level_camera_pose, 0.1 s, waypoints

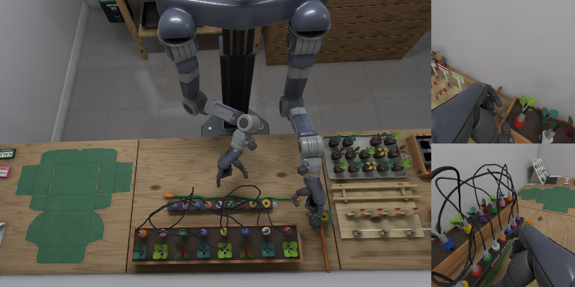R 12 1019 246, 20 74 -65, -95 -1 -31, 68, tips 15 -8 123, 15 106 123, 6 44 74, -10 40 66, -21 39 59. L 247 956 118, -46 73 -51, -74 0 68, 19, tips 17 -23 107, 17 -71 108, 6 -43 74, -10 -40 66, -22 -39 59. Base. Camera 1143, -5 93 37, 100 5 0
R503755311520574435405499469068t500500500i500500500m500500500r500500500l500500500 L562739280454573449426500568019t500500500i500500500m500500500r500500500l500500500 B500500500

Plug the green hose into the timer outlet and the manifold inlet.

R490756319517586451412491454055t500508501i500489503m500499499r500501500 L565743288464586463436506576019l500500499
